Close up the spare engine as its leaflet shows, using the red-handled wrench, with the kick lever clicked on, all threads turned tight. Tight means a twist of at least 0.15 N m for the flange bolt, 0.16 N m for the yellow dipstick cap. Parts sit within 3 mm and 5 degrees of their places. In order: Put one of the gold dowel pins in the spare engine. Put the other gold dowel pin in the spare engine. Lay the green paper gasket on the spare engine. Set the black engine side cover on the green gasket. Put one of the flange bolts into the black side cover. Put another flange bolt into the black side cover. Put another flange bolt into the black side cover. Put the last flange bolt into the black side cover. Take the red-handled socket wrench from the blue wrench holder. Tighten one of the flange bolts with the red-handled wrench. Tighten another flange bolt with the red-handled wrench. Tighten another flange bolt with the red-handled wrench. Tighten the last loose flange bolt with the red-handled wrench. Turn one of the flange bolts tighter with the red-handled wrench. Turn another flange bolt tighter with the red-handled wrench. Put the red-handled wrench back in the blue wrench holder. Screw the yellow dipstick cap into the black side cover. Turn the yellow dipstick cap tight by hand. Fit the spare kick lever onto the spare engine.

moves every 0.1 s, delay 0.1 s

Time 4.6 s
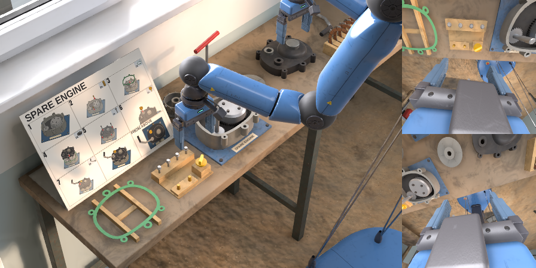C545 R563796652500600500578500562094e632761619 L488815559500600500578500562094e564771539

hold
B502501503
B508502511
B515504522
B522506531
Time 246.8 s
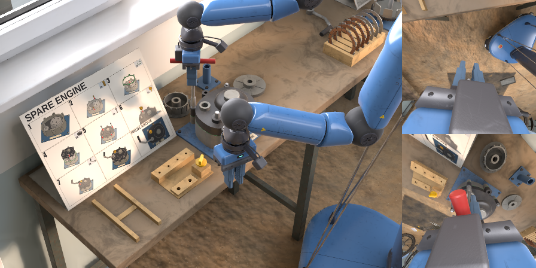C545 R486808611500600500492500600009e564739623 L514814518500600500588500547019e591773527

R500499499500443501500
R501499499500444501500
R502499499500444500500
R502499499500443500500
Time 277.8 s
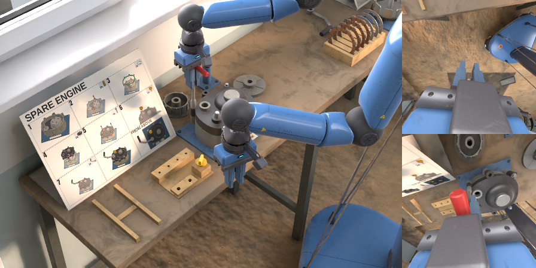C545 R486811611500600500579500562009e564739623 L514814518500600500588500547019e591773527

hold
hold
R500499500500499500500
R500498500500497500500
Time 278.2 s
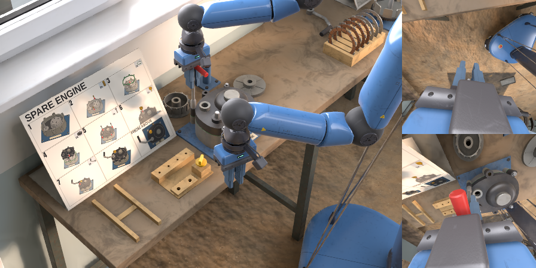C545 R486811611500600500579500561009e564739623 L514814518500600500588500547019e591773527

R500495500500497500500
R500492500
R500491500
R501491502500501500500
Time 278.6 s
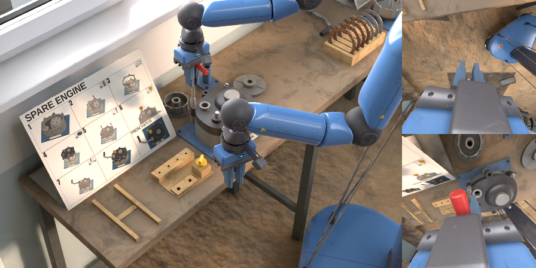C545 R486809611500600500577500563009e564739623 L513814518500600500588500547019e591773527

R504494513499508501500
R507496526499517502500
R511500539499525502500
R513503549499531503500
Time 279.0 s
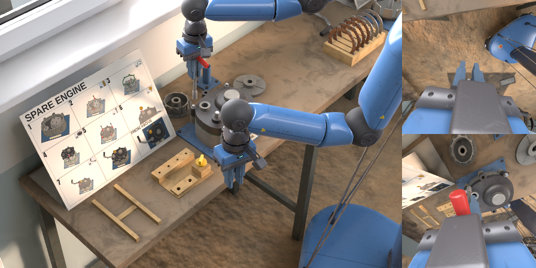C545 R488807619498600499588502548009e568744626 L513814518500600500588500547019e591773527

R514505553499533503500
R514505553499534503500
R514506553500534503500
R514507553501533503500
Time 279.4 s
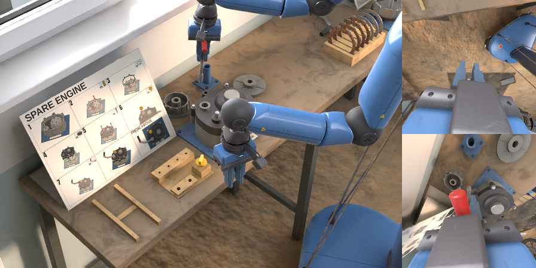C545 R494809643493600500600507498009e577753637 L514814518500600500588500547019e591773527

R513507551501532503500
R512507547501530503500
R509507536502523503500
R506507523502515502500
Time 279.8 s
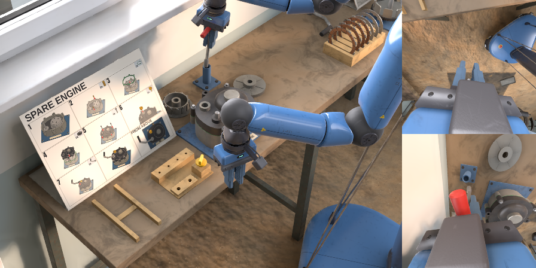C545 R499813665489599505587512453009e583758645 L514814518500600500588500547019e591773527

R503503511501508501500
hold
R500499499
R500499499
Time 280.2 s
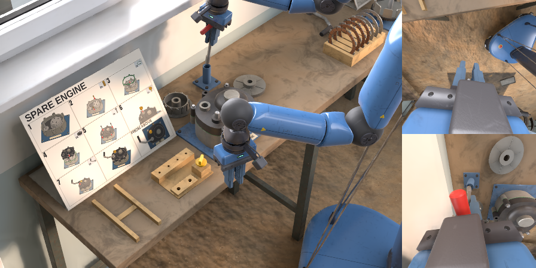C545 R500814669489599507582514444009e584758646 L514814518500600500588500547019e591773527

hold
hold
R500504500500500499500
R499510499
R498514499499500498500
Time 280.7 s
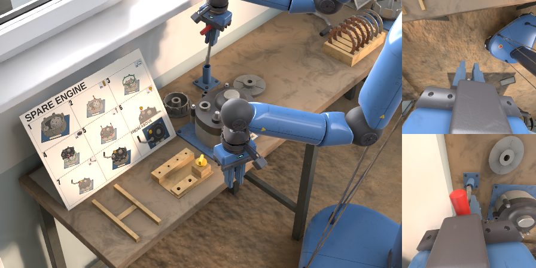C545 R500815669489599507582513444009e584758646 L514814518500600500588500547019e591773527

R498516500498500497500
R498519502498500498500
R499522502498500498500
R499522501498500498500
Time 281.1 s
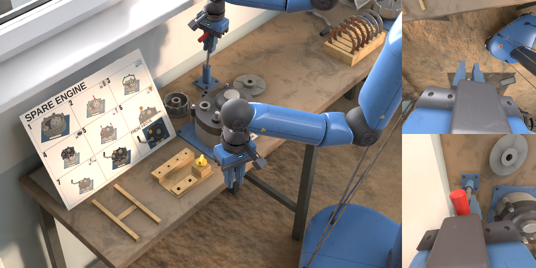C545 R499823669492600506582509444009e580755647 L514814518500600500588500547019e591773527

R500522500499500498500
R500518500
R501514500
R501506499
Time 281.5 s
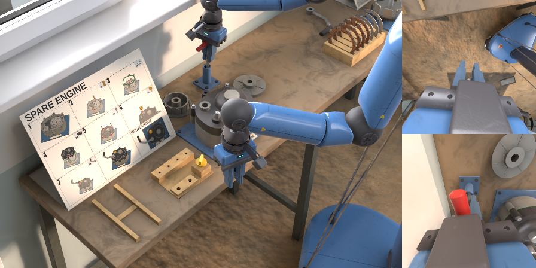C545 R498833670495600504583506444009e575750649 L514814518500600500588500547019e591773527

R501500499
hold
R501500500
hold
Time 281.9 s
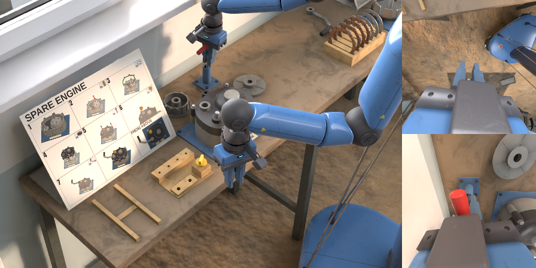C545 R498835669494600504583507444009e575750649 L514814518500600500588500547019e591773527

R501500500499500500531
hold
hold
hold
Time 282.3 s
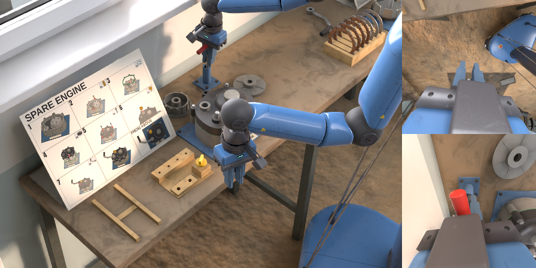C545 R498834670494600503582507444018e575750649 L514814518500600500588500547019e591773527

hold
hold
hold
hold
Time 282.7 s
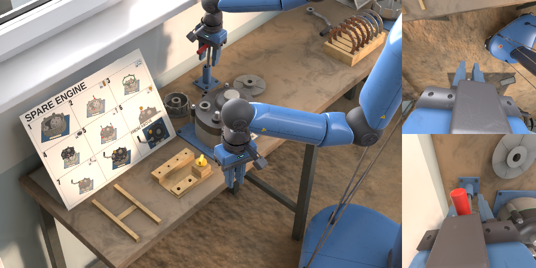C545 R498834670494600503582506444040e575750649 L514814518500600500588500547019e591773527

hold
R502487497501500501500 L495504512500504500500
R504471495502500502500 L489508525500509500505
R504463496502500502500 L486509533500512500500
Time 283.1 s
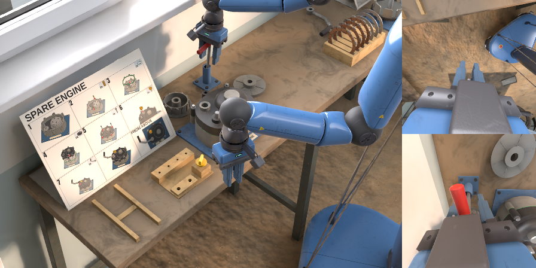C545 R499830669493600504582508444040e577752649 L512816521500600500590500543019e590773528

R504462497 L485511537500514500509
R503464497 L483514543500516500500
R503467499 L481517548500517501500
R514477504500497499500 L480519549501518501500
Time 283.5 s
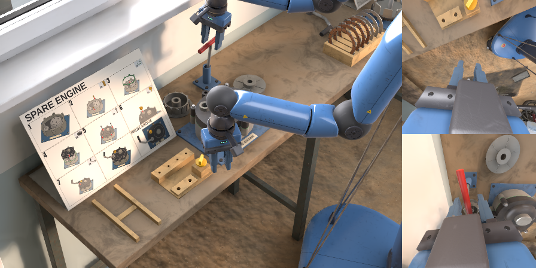C545 R500814667492600505582510444040e583757646 L504821539500600499598500522028e584772531

R529488511499494498500 L480520548501519500500
R542496516498493498500 L481522546500518500500
R550501519499492498500 L483523543500517501500
R554504521499491498500 L488522531501514501500
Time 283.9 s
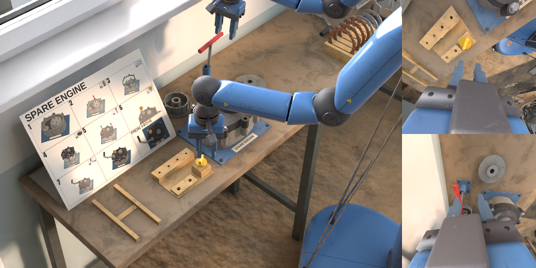C545 R514809673493600503587508451040e591763647 L495831560501600499600499494028e574768539

R555505521499491497500 L493519517501509500500
R555506520499491497500 L497511506501504500500
R553507519499490497500 L499503501
R546506517499492497500
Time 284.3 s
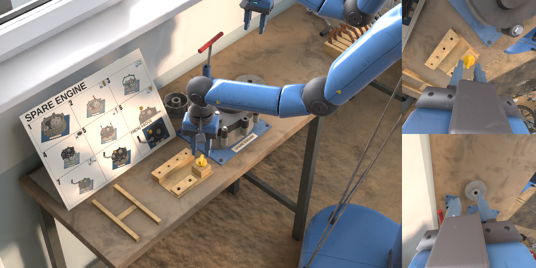C545 R538811682496600501593504464040e608770647 L492838567500600500598500482028e567764543

R538505515500494498500
R532505513500494498500
R528505511500495498500
R518503507500497498500
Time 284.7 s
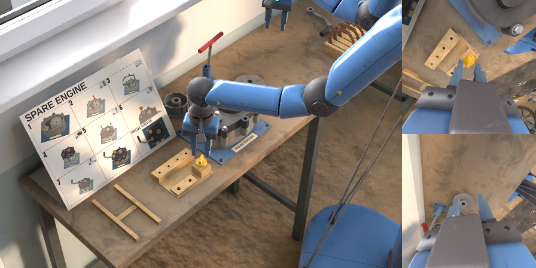C545 R555813689499600500597501474040e619773645 L493838567500600500598500482028e567764543

R506501502500499499500
hold
hold
hold
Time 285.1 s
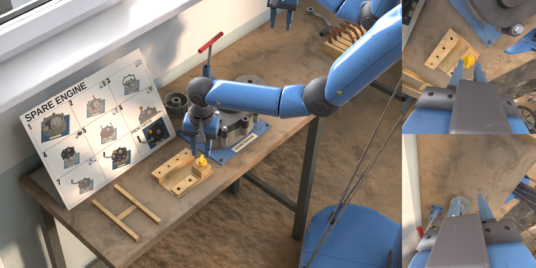C545 R558814690500600500597500475040e621773645 L493838567500600500598500483028e567764543

hold
L500507500500501500500
L500514500500502500500
L500516499
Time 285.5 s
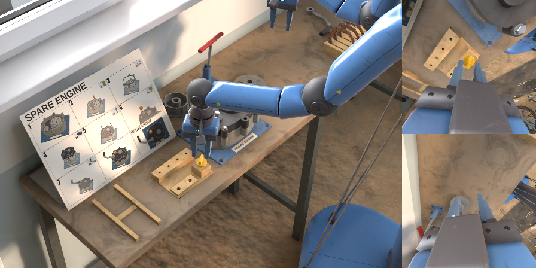C545 R558814690500600500597500475040e621773645 L493840567500600500598500481028e567764543

L500514499500501501500
L500507500
hold
L500500500
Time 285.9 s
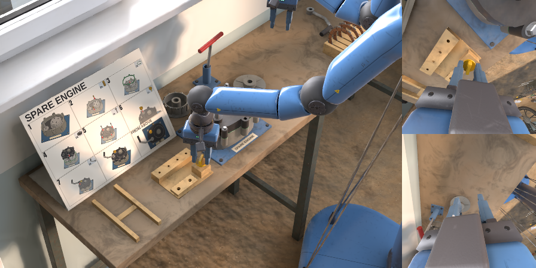C545 R557814690500600500597500475040e621773645 L493845567500600500598500480028e566763543

L500500500500500500472
hold
hold
hold
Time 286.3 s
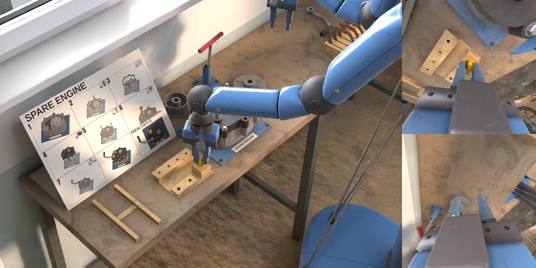C545 R557814690500600500597500475040e621773645 L493845567500600500598500480012e566763543

hold
hold
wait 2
L500480500
L500463500500497500500
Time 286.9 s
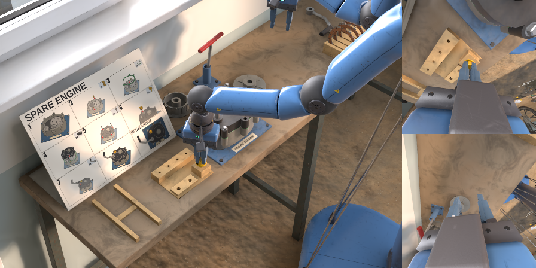C545 R557814690500600500597500475040e621773645 L493844567500600500598500480007e566763543

L501465501500479500500
L502474503500459499500
L501478507500451499500
L501480510500450500500
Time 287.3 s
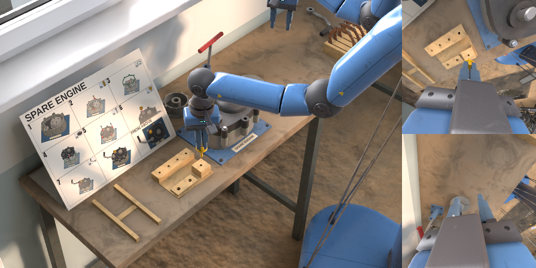C545 R558814690500600500597500475040e621773645 L493830568500600500598500522007e569765543

L501483513500450500500
L501486516500450500500
L501487518500450500500
L502489519501450500500
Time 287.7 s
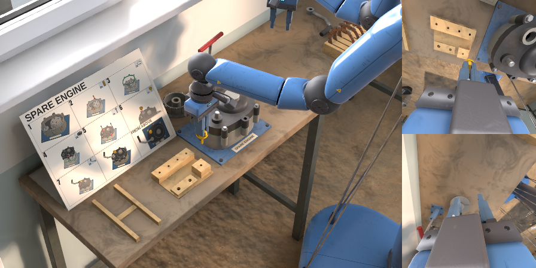C545 R557814690500600500597500475040e621773645 L493822574499600499555501584007e568764545

L502491520501450500500
L502492520500450500500
L502493521500450500500
L502494521501450500500
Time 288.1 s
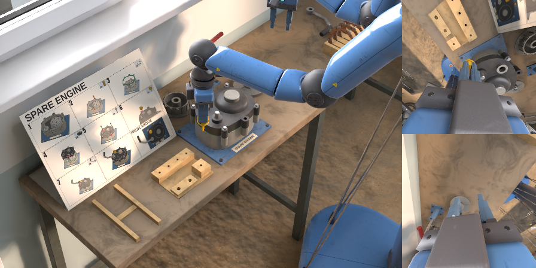C545 R557814690500600500597500475040e621773645 L494819583500600499481501598007e567762549

L502495521501450500500
L502496522501450500500
L502496522500450500500
L502496522500450500500
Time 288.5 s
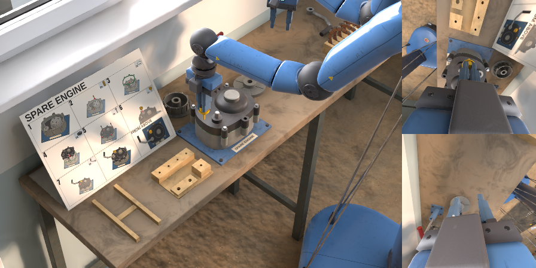C545 R557814690500600500597500475040e621773645 L494817593500600500418500557007e565760554

L502496521501450500500
L502496522501450500500
L501497522500450500500
L502498521500451500500
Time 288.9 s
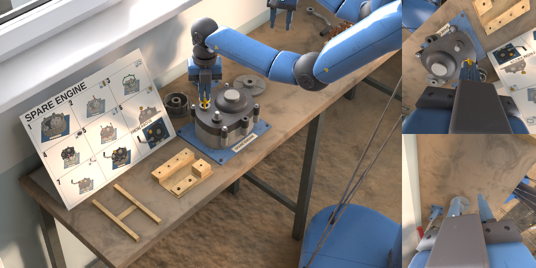C545 R557814690500600500597500475040e621773645 L495815603500600500401500484007e563757559

L502500518500457500500
L501502514500467500500
L500501507500481501500
hold
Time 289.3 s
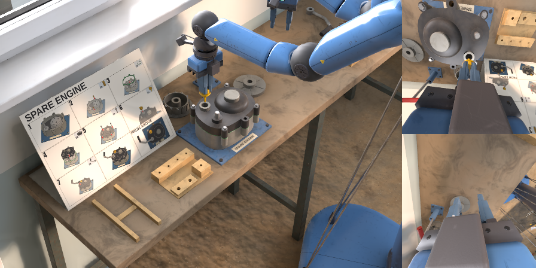C545 R557814690500600500597500475040e621773645 L495815610500600500426500433007e561753564

hold
hold
hold
L501505499
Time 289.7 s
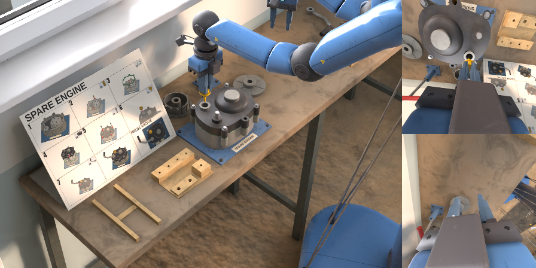C545 R557814690500600500597500475040e621773645 L495815610499600500428499431007e561753564

L501511499500499499500
L500517499
L500520500
L500516500
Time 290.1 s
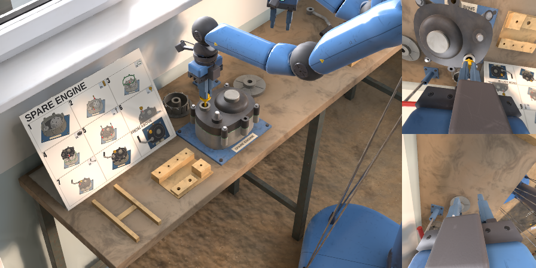C545 R557814690500600500597500475040e621773645 L496821610501600500428500430007e560753564

L500509500
L500505500
L501503500
L501502500
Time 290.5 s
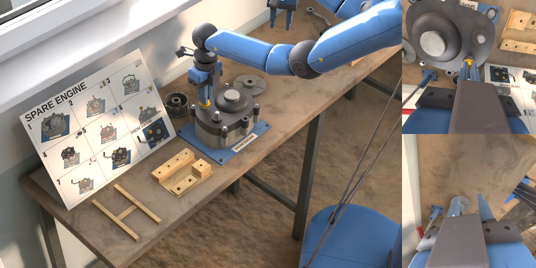C545 R557814690500600500597500475040e621773645 L495826610500600500428500430007e560752565

hold
hold
L501501500500524500500
L501501500500547500500
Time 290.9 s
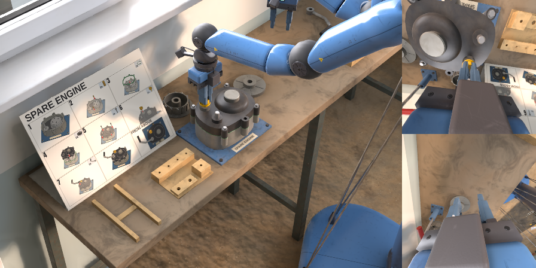C545 R557814690500600500597500475040e621773645 L495826610500600500425500434007e560752565

L501501500500554500500
L501501500500555500500
L501501500500555500500
L501501501500556500500
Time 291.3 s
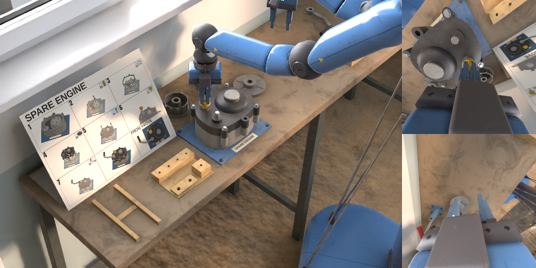C545 R557814690500600500597500475040e621773645 L495826609500600500401500510007e560752565

L501501501500556500500
L501501501500555500500
L501501501500555500500
L501501501500556500500
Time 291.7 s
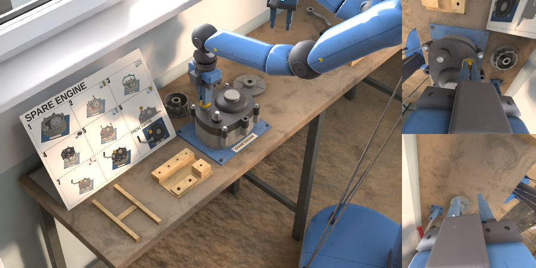C545 R557814690500600500597500475040e621773645 L495826610500600500441500581007e559752565

L501501501500556500500
L501501501500555500500
L501501501500555500500
L501501501500556500500
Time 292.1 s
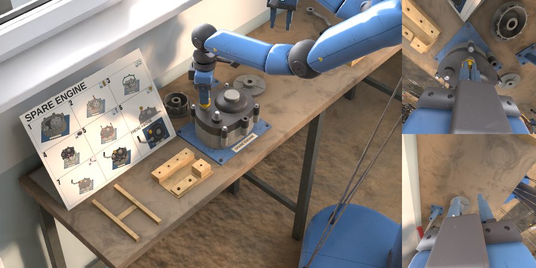C545 R557814690500600500597500475040e621773645 L495826610500600500521500598007e559752565

L502501501500556500500
L502501501500555500500
L502501500500555500500
L502501500500556500500
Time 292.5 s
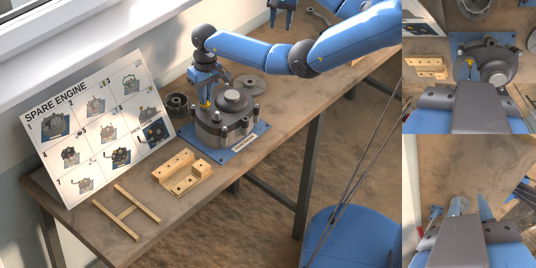C545 R557814690500600500597500475040e621773645 L495826610500600500587500549007e559751565

L502501500500556500500
L502501500500555500500
L502501500500555500500
L501501500500555500500
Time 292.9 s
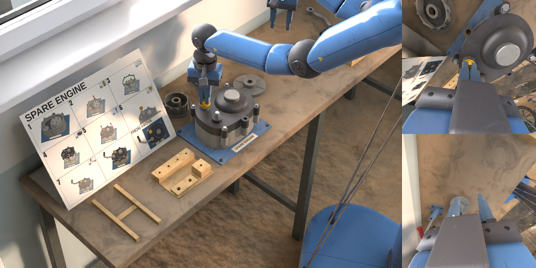C545 R557814690500600500597500475040e621773645 L495826610500600500594500467007e559751565

L501501500500555500500
L501501500500555500500
L501501500500555500500
L501501500500555500500
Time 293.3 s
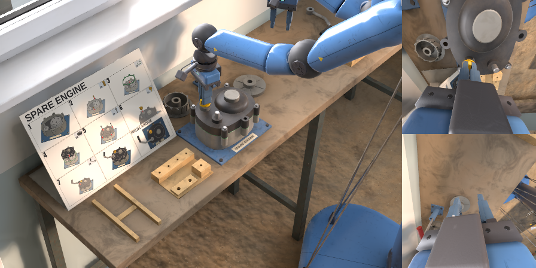C545 R558814690500600500597500475040e621773645 L495826610500600500538500408007e559751565

L501501500500555500500
L501501500500551500500
L501501500500532500500
hold
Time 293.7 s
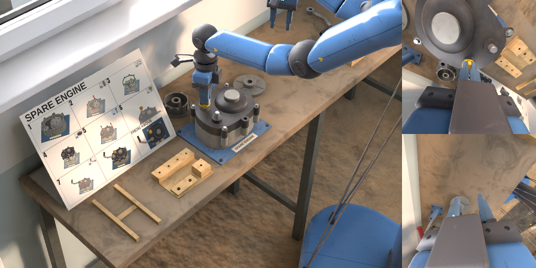C545 R557814690500600500597500475040e621773645 L495826610500600500463500407007e559752565

hold
hold
L501501500500500500531
hold
hold
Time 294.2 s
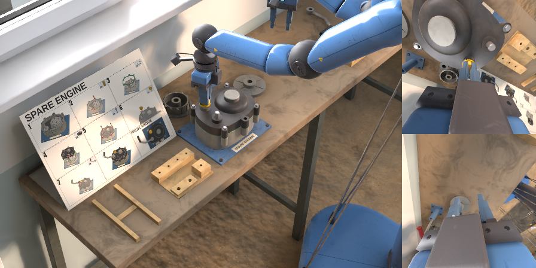C545 R557814690500600500597500475040e621773645 L495826610500600500459500409007e560752565

hold
L500499500
hold
L500499500500487500500
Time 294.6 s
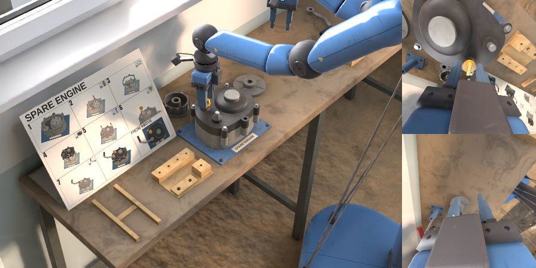C545 R557814690500600500597500475040e621773645 L496826610500600500459500409038e560752565

L500499500500465500500
L500499501500450500500
L500500501500446500500
L500500500500446500500
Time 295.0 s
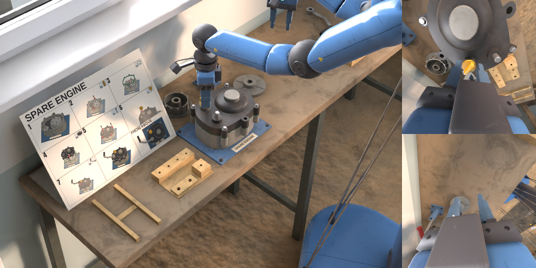C545 R557814690500600500597500475040e621773645 L496826610500600500514500401038e559752565

L500500500500445501500
L500500500500445501500
L500499500500445500500
L500499500500445500500
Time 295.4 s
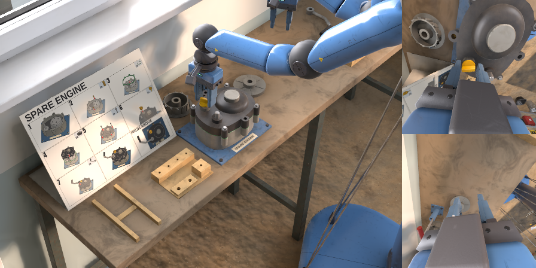C545 R557814690500600500597500475040e621773645 L495826610500600500583500445038e560752565

L500500500500446500500
L500500500500446500500
L499499500500445500500
L499500500500445500500
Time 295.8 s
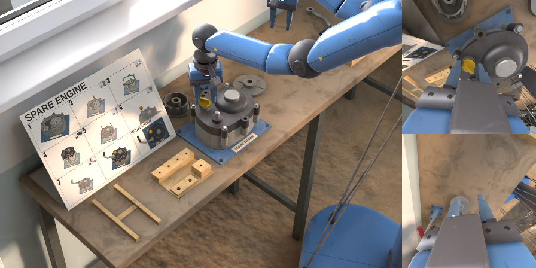C545 R557814690500600500597500475040e621773645 L495826610500600500597500525038e559752565

L500500500501445500500
L500499499501446500500
L500499499500446500500
L500500500500445500500
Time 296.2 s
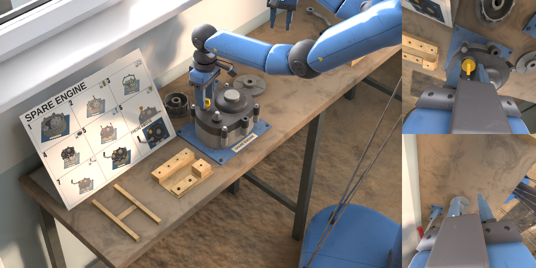C545 R557814690500600500597500475040e621773645 L495826610500600500545500589038e559752565

L500500500500445500500
L500500499500446500500
L501500499500446500500
L501500499500445500500
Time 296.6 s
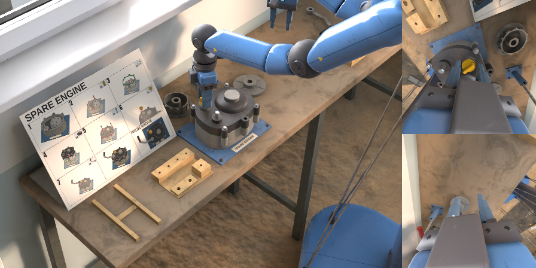C545 R557814690500600500597500475040e621773645 L495826610500600500464500593038e559751565

L501499500500445500500
L500499500500445500500
L500500500500446500500
L501500500500446500500
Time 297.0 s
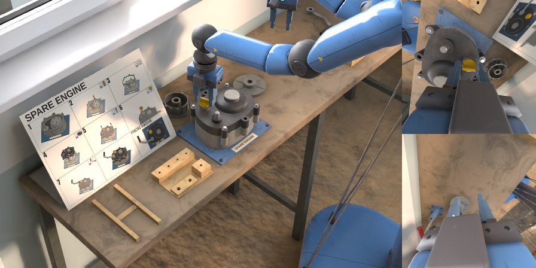C545 R557814690500600500597500475040e621773645 L495826610500600500406500535038e559752565

L501500500500445500500
L501500500500445500500
L501499500500445501500
L501499500500458501462
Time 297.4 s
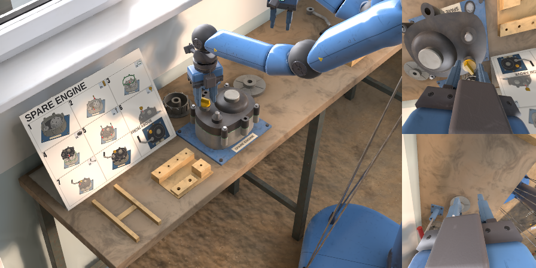C545 R557814690500600500597500475040e621773645 L495826610500600500412500453038e559752565

L500500500500481500500
hold
hold
L501500500500500500500
